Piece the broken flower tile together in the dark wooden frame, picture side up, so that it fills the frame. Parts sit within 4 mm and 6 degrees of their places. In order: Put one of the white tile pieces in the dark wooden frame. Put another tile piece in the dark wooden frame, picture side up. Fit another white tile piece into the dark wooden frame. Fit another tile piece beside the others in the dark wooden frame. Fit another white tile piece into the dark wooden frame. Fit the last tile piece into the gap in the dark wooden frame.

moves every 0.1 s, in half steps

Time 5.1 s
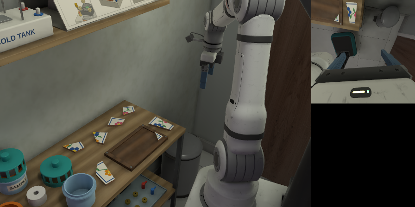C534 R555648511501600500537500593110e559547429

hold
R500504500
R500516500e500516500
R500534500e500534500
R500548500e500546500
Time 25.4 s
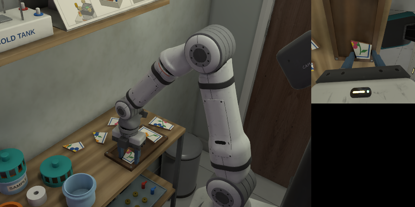C534 R485702457500600500589499455055e534574421

R500488500
R498476501500498500515
R487474504501490502500
R471482509500478500500
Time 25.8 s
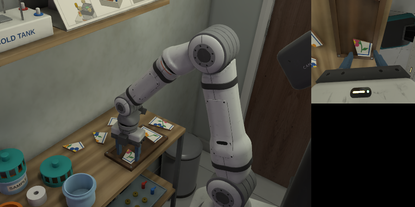C534 R483698457500600500591500458067e536573420

R438486517500456500500
R412484526500434500500
R392486530500422500500
R389490533500418500500
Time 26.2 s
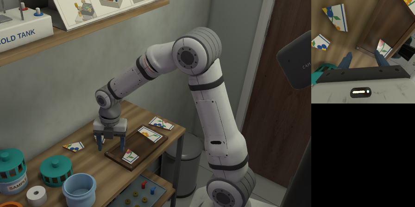C534 R465696463501600500600499502070e527577424

R387496533501416502500
R389498533501416502500
R391502532501418502500
R396506530501424502500
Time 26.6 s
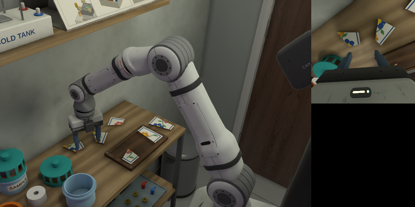C534 R443695469501600500583500556070e512585430

R421508523501442502500
R450508514501462502500
R478510505501482502500
R494512502
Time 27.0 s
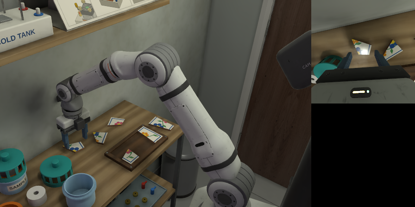C534 R434698472500600500567500574070e504592434

R501508502
R502502499500500500500
R500500500
hold
hold
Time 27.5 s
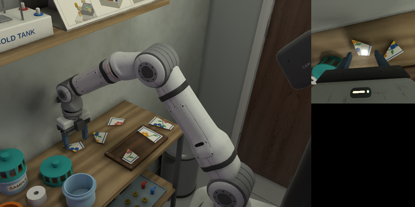C534 R434698472500600500567500574070e504592434

R501512502502500499500
R501524504
R501530502
R501524502
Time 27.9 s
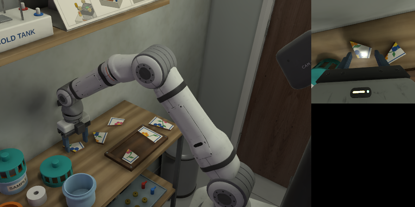C534 R434703473500600500567499574070e502594435

R500514500
hold
R500502500
R502500499500500500472
hold
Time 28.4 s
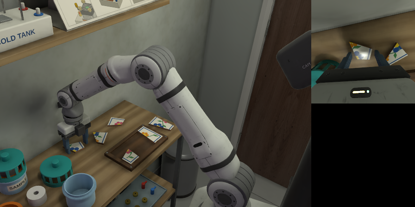C534 R434704473500600500567499574070e502594435

R500500500
hold
hold
hold
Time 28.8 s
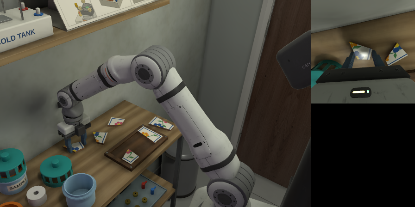C534 R434704473500600500567499574053e502594435

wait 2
R500480500
R502462499500502500500
R515462500500508500500
R532478502500516500500
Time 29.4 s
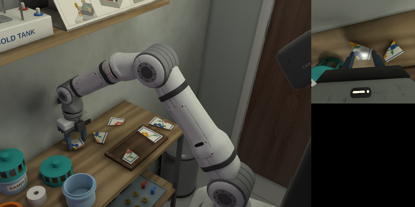C534 R435699473500600501568499573053e504592434

R565488507500534500500
R594484512500550500500
R616484514500560500500
R617488513500562500500
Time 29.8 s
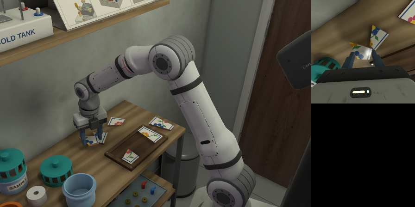C534 R452696475500600501587500549053e515585432

R619494513500562500500
R621494512499562498500
R622498514499564498500
R619502513500564500500
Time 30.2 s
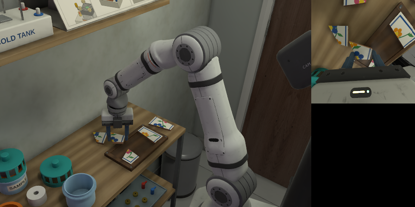C534 R476695477500600500600500507053e529577430

R617506513500562500500
R609508512500558500500
R583510510499544498500
R552510507501528497500
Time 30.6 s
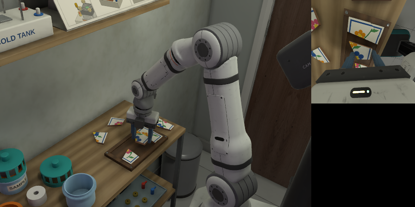C534 R497697479500600500595500468053e540574427

R525510505
R507512502
R500508500
hold
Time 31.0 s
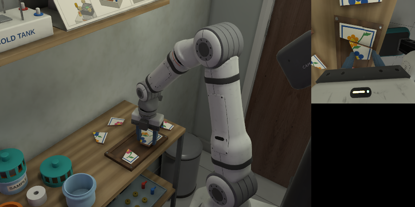C534 R500699479501600501593500464053e540574428

hold
hold
hold
R500500500498500501500
R499502498
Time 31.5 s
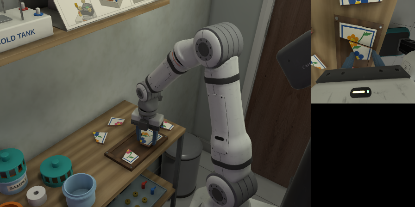C534 R500699479500600500593500464053e540574428

R499504498
R499508498
R500510500
R500510500
